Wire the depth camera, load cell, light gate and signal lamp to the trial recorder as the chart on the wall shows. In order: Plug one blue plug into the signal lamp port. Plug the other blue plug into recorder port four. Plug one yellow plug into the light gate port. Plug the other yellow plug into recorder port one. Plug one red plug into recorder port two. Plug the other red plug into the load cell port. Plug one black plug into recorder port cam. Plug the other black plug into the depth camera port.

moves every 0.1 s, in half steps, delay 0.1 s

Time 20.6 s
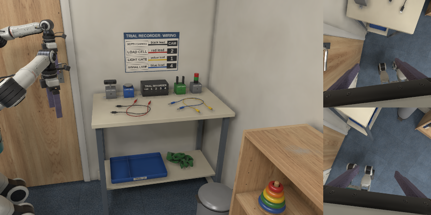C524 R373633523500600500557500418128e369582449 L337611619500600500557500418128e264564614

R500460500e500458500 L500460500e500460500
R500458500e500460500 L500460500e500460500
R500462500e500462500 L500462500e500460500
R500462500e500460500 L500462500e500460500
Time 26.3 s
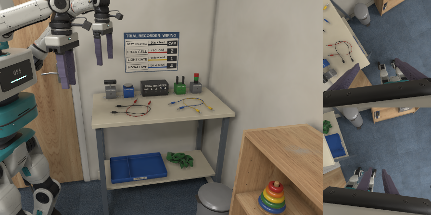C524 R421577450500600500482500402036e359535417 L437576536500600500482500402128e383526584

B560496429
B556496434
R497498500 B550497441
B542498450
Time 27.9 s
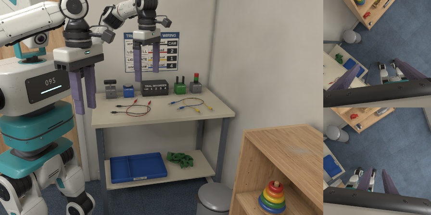C524 R450577405500600500458500409036e382535389 L487575485500600500458500409128e446526545

R501500501 B533501556
B536502561
B538503566
R503500503 B540503570
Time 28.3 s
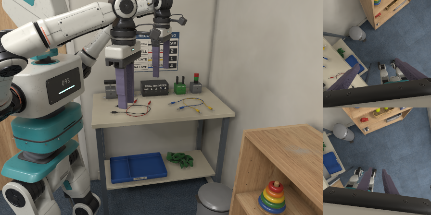C524 R478577417500600500474500403036e414535389 L501575501500600500474500403128e450526554

B542503573
L499500501 B544503576
B546503579
B547503581
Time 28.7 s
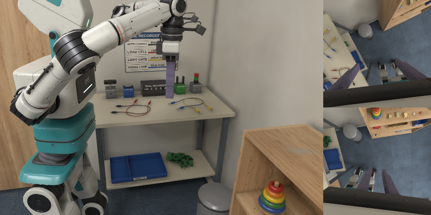C524 R510577440500600500496500400036e454535399 L514576527500600500496500400128e452526567

B547504582
B547504583
B548504583
R499500501 B547503582
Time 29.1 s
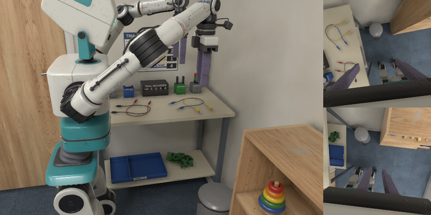C524 R540577473500600500521500402036e495535419 L521576559500600500522500402128e451526582

B546503580
B545503578
B544503576
B542503573
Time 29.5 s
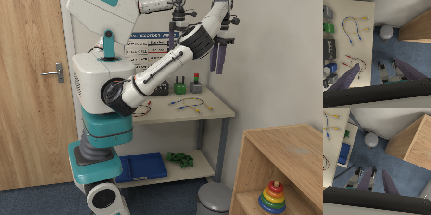C524 R559577512500600500545500411036e530535449 L520576590500600500545500411128e447526596

B540503569
B538502565
B535502560
B531502555
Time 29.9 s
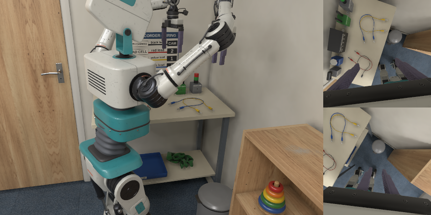C524 R568577549500600500563500422036e553535481 L513576617500600500563500422128e440526606

B528501549
R500498497 B525501543
L501500499 B521501537
B517500530
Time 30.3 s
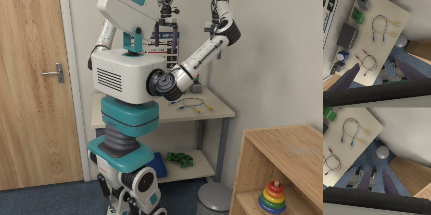C524 R569577576500600500574500433036e565535506 L504576635500600500574500433128e434526613

B514500523
L500498497 B510500517
R500500497 L503498497 B505500510
B502500504
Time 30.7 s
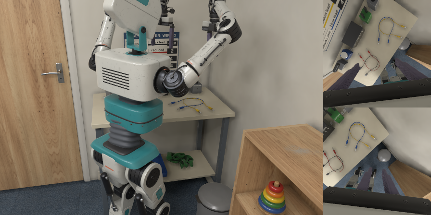C524 R568577589500600500579500439036e569535519 L499576643500600500579500439128e431526616

L500500497 B501500506
B501500515
B501500525
L497500503 B502500533
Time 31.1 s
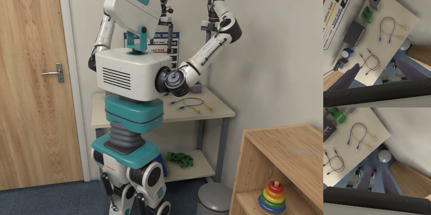C524 R566577593500600500581500442036e570535525 L496576644500600500581500442128e427526615

R499500501 B503500541
B503500549
L499500501 B504500556
B504500562
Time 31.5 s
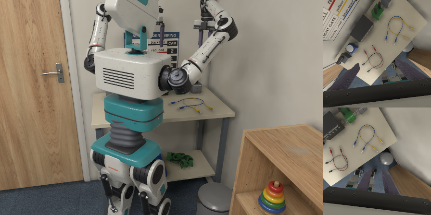C524 R558577606500600500587500451036e569535537 L482576648500600500588500452128e418526612

R499500501 L497500500 B504500567
B505500572
R497500500 B505501575
B505501578
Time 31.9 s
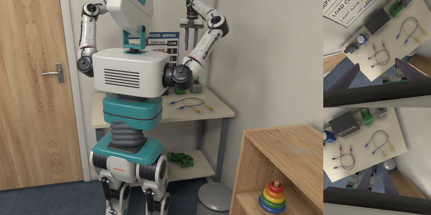C524 R539577626500600500595500470036e565535560 L456576652500600500596500470128e401526603

B505500580
B505500580
B505500580
B505501578
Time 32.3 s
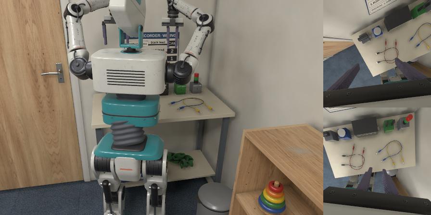C524 R512577644500600500600500494036e553535586 L425576649500600500600500495128e384526588

B505501576
B505500572
B504500568
B504500563
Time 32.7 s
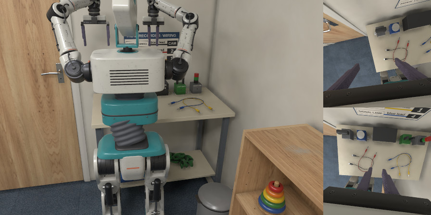C524 R483577654500600500598500518036e536535608 L397576639500600500598500518128e372526570

B504500557
B503500550
R503500500 L501500501 B503500542
B502500534
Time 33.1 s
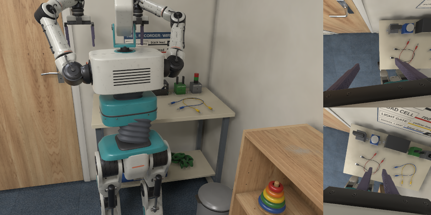C524 R458577658500600500593500537036e517535623 L376576626500600500593500537128e364526552

B502500526
R501500501 B501500517
L501500501 B501500508
hold
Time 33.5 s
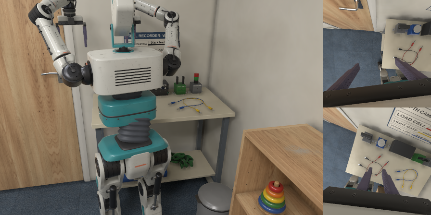C524 R449577658500600500590500543036e512535627 L370576620500600500590500543128e363526548

R503500500
hold
L500500500
hold
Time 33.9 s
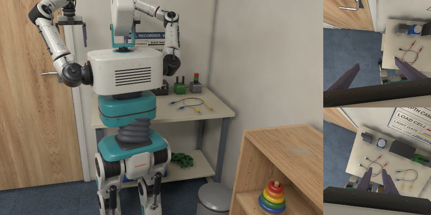C524 R449577658500600500590500543036e512535627 L370576621500600500590500543128e363526548

hold
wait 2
R496502499500502503500
R489504495499506504500
R483504492497508509500
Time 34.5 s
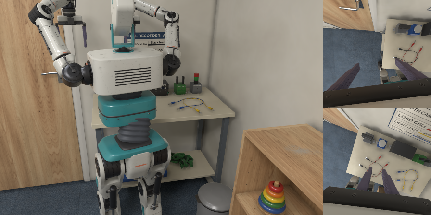C524 R448577657499600500591501542036e513536627 L370576621500600500590500543128e363526548

R476506491496510513500e507498498
R470508488495514514500e508498497
R463506484492518517500e508500500
R457508478489522520500e513502501
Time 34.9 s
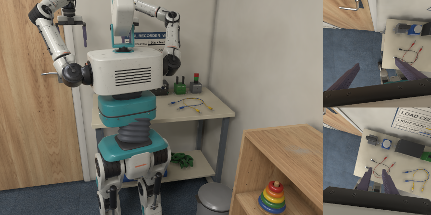C524 R442578655489599497594511533036e514535627 L370576621500600500590500543128e363526548

R453506474486526523500e516502501
R446502470482530524500e517502500
R441498466477534527500e520500500
R438494463472538529500e523502499
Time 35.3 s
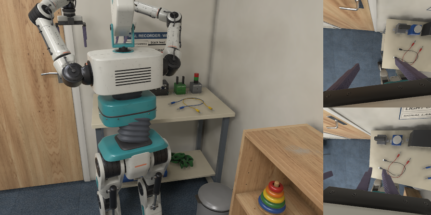C524 R431579649471595490595530510036e517536627 L370576621500600500590500543128e363526548

R438488460467540529500e523504499
R437482459461544529500e524504498
R437474459453550529500e527504498
R440466462445552528500e528506499
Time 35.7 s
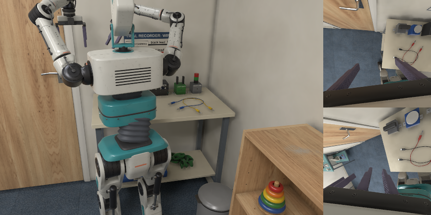C524 R415576639443579478580547463036e522536626 L370576621500600500590500543128e363526548

R440458467438554527500e528508499
R443452476431558526500e530508498
R450450486424560524500e532508498
R460448498416560525500e535510498
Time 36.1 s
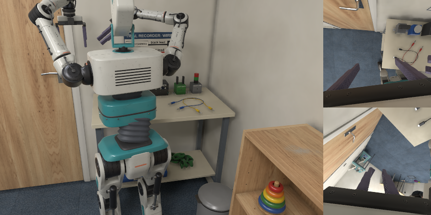C524 R404567634422557474550532420036e526537626 L370576621500600500590500543128e363526548

R468448513409562523500
R477446530406562523500
R485444547406560526500
R496438562407558530500
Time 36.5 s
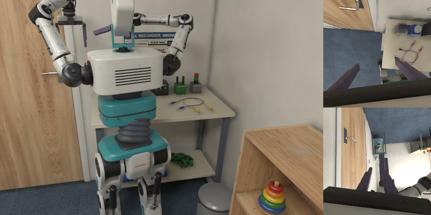C524 R398555638404526487506471404036e533539625 L370576621500600500590500543128e363526548

R509432575414558534500
R523430586423556534500
R539436590430556533500e524496484
R553456589434558528500e522496485
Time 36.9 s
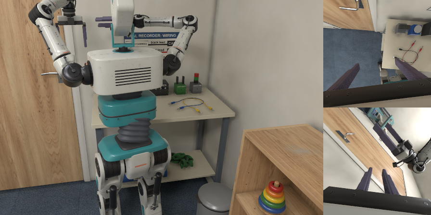C524 R401541655402503521486418444036e539540623 L370576621500600500590500543128e363526548

R567486583435558521500e521498487
R577514573435556516500e521500487
R585542556434554511500e519500485
R590566536434552506500e519498485
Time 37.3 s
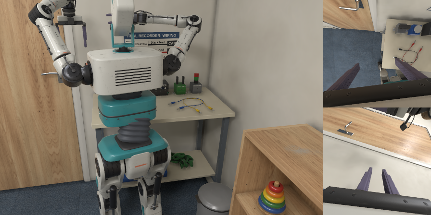C524 R416540672419509558487401497036e544539620 L370576621500600500590500543128e363526548

R595582513435548499500e519498485
R599594489436546492500e517498485
R601602464437544484500e514498486
R602602443440540482500e512498487
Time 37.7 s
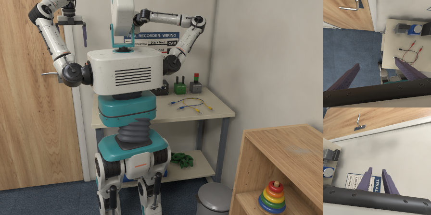C524 R438559673444543571494413549036e549540617 L370576621500600500590500543128e363526548

R603602427440538479500e513500490
R606602418437542479500e514506497
R600600427436550489500e511518505
R577590454443556501500e510526515
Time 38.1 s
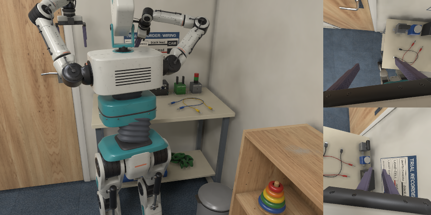C524 R461581657472579555506444583036e553541615 L370576620500600500590500543128e363526548

R548574485458556509500e505530521
R527562506468554513500e501530523
R517556514475552515500e502530521
R516552515479548513500e505530518
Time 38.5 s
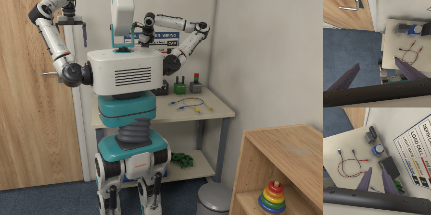C524 R471597654484591537545473585036e555548619 L370576621500600500590500543128e363526548

R514548514482544513500e505530515
R514544514483542512500e506526511
R514540511486538509500e504522510
R511538508487534507500e504520507
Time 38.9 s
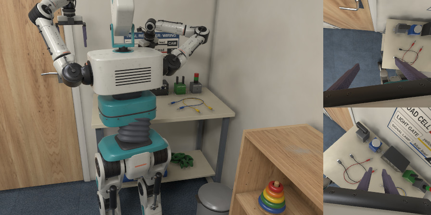C524 R475609657487595529575491565036e556555623 L370576621500600500590500543128e363526548

R511534505490530507500e504518504
R511528505493526504500e504516504
R510522504494520503500e500514506
R507518501494516503500
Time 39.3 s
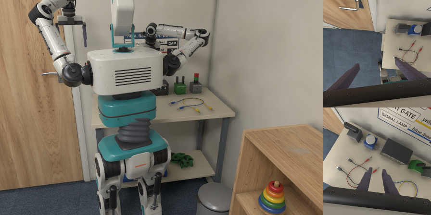C524 R477615658488596525586497550036e557558623 L370576621500600500590500543128e363526548

R504514501496512502500
R504508501497508500500
R501502501
hold
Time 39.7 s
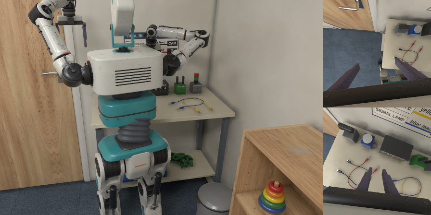C524 R478617658489597524590500543036e557560624 L370576621500600500590500543128e363526548

hold
R523526499500478500500
R547552500500456500500
R562564501499440501500
R564568500500428500500
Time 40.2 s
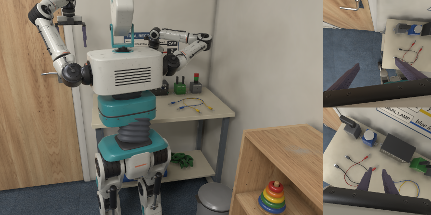C524 R483623659486597521582500557036e563566621 L370576620500600500590500543128e363526548

R561566497500422500500
R558560497500422500500
R555556497501422499500
R554556499501422499500
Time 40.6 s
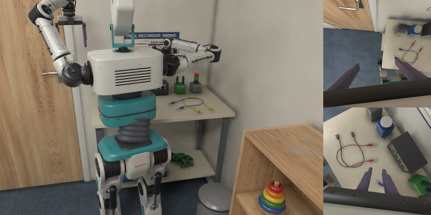C524 R496637658476597509538501592036e575581611 L370576621500600500590500543128e363526548

R557556499501422499500
R561560497500422500500
R564564497500422500500
R565564499501426499500
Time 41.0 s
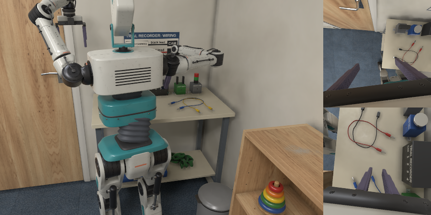C524 R509650658474596494480500598036e578585607 L370576621500600500590500543128e363526548

R557554499501442499500
R542540499501460499500
R524522501501480499500
hold
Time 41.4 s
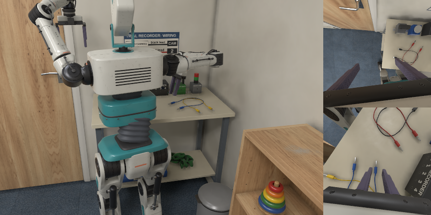C524 R521662657479596484440500580036e577586607 L370576621500600500590500543128e363526548

hold
hold
hold
R497522497
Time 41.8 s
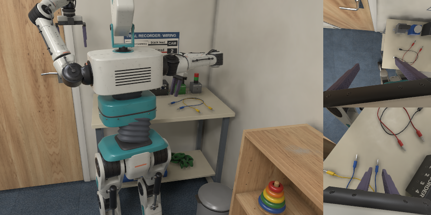C524 R522663657480597484438500578036e577586607 L370576621500600500590500543128e363526548

R494546494
R494554494500498500500
R497550497
R499542499
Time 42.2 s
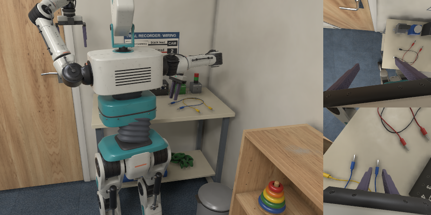C524 R521671657480597483437501578036e576586609 L370576621500600500590500543128e363526548

R500532500
R500516500
hold
R500504500
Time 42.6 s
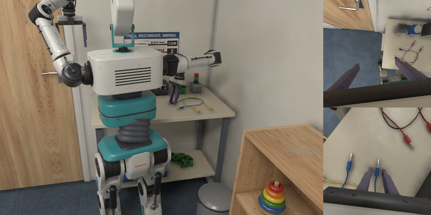C524 R521677656480597484437500578036e575586610 L370576620500600500590500543128e363526548

hold
R500504500500500500465
hold
hold
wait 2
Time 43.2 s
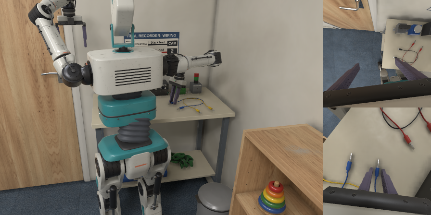C524 R521677657480597484437500578019e575586610 L370576620500600500590500543128e363526548

hold
R501498499499502501500
R504470501499506501500
R510436507500514500500
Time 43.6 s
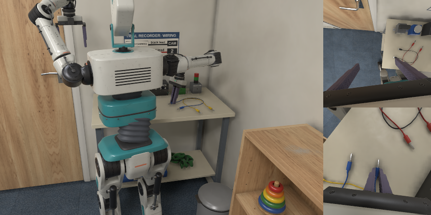C524 R521677656480597484438500579013e575586610 L370576621500600500590500543128e363526548

R526418519500538500500
R542420532500562500500
R555444536500574500500
R562468537499576499500
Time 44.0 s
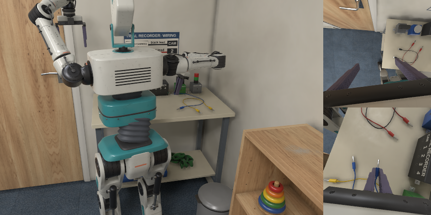C524 R528660662475597493469499595013e580587602 L370576620500600500590500543128e363526548

R565486540499578499500
R566500538500578500500e509518470
R570506537500576500500
R570504537500576500500
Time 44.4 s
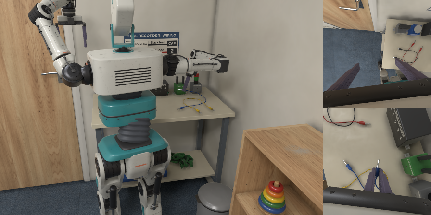C524 R542657670475597507527500596013e583590595 L370576621500600500590500543128e363526548

R572504535501576499500
R572506535500576497500
R573508537499578499500
R573512542500576500500
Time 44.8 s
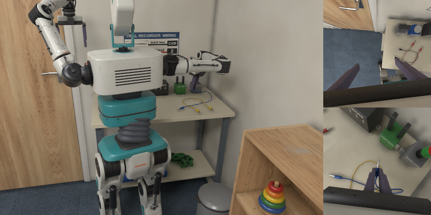C524 R558659678483597519576501565013e584591591 L370576620500600500590500543128e363526548

R571528554501564499500
R564544564501548499500
R547544558501530499500
R529534542501516499500
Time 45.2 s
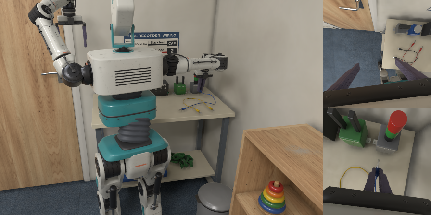C524 R573666690493597524596501526013e582588598 L370576621500600500590500543128e363526548

R513518521
hold
hold
R500500500500500500500
